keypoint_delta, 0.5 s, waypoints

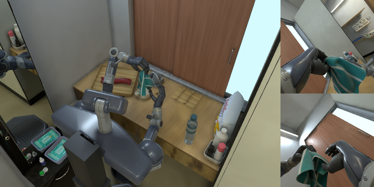R 67 1124 1154, -45 -38 81, 72 -69 8, 35, tips 15 22 125, 21 72 125, 4 73 126, -12 73 122, -28 75 109. L 16 1046 1197, 62 71 -34, -62 71 33, 0, tips 18 -46 121, 20 -61 126, 4 -55 124, -13 -53 121, -27 -55 109. Base. Camera 2235, -1 72 70, 100 1 0

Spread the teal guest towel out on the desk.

R490492517497503499504497500t500500500i500500500m500500500r500499500l500500500 L500500500497503502503497499t500486493i500516494m500504498r500500500l500500500 B500500500
